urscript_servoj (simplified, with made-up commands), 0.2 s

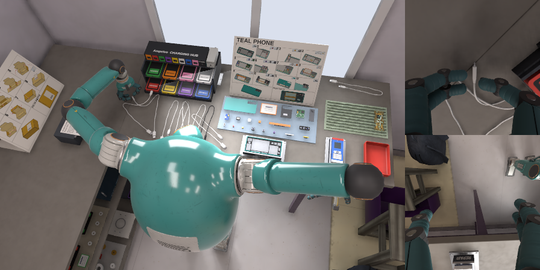R joints 32 132 -92 127 106 -23 -98, 94 -546 59, 0 1 -100, 0 100 1, 126, tips 0 -75 146, 12 74 147, -12 74 147. L joints 48 71 -48 82 -100 81 -31, 465 445 30, -1 0 -100, 64 -77 0, 16, tips 0 17 129, 12 -15 131, -12 -16 131. Torso joints 486. Base. Camera -354 -241 1348, 44 18 -88, 21 -97 -9
right: servoj([0.5592, 2.3028, -1.6064, 2.2171, 1.8481, -0.4006, -1.7191])
right: rq_move(0)
right: set_thumb([0.000, -0.075, 0.146])
right: set_index([0.012, 0.074, 0.147])
right: set_middle([-0.012, 0.074, 0.147])
left: servoj([0.8400, 1.2335, -0.8317, 1.4284, -1.7444, 1.4092, -0.5461])
left: rq_move(224)
left: set_thumb([0.000, 0.017, 0.129])
left: set_index([0.012, -0.015, 0.131])
left: set_middle([-0.012, -0.016, 0.131])
set_torso([0.486])
set_base([0.000, 0.000, 0.0000])

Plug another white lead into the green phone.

left: servoj([0.8263, 1.2035, -0.8458, 1.4117, -1.7694, 1.3858, -0.5039])
left: rq_move(223)
left: set_thumb([0.000, 0.017, 0.130])
set_base([0.000, 0.000, -0.0001])
